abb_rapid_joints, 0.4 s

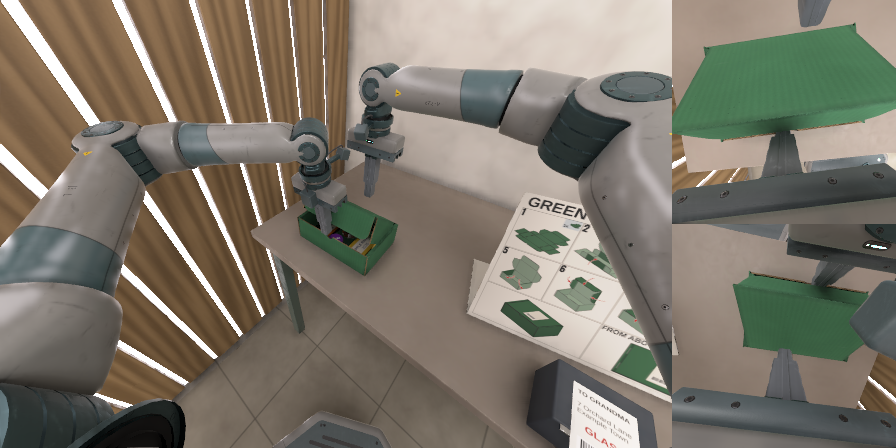R joints 107 4 -100 69 -73 88 88, 674 49 170, 2 -1 -100, 43 90 0, 0. L joints 96 39 -90 115 89 -86 51, 573 149 97, 13 -6 -99, -43 -90 0, 0. Torso joints 596. Base. Head 13 42. Camera 137 21 528, 72 17 -67, 23 -97 0
T_ROB_R: MoveAbsJ [106.8,4.0,-99.8,68.8,-72.7,87.8,88.4], vmax, fine, tool0;
T_ROB_R: g_MoveTo 0.0;
T_ROB_L: MoveAbsJ [95.6,38.8,-90.3,114.8,88.9,-85.8,50.7], vmax, fine, tool0;
T_ROB_L: g_MoveTo 0.0;
Set_torso [596.1];
Set_base [0.0,0.0,0.0];
Set_head [13.1,42.0];

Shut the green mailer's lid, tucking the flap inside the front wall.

T_ROB_R: MoveAbsJ [104.7,5.9,-100.8,75.9,-73.8,84.9,93.1], vmax, fine, tool0;
T_ROB_L: MoveAbsJ [95.6,38.8,-90.3,114.7,88.9,-85.8,50.6], vmax, fine, tool0;
Set_base [0.0,-0.1,0.0];
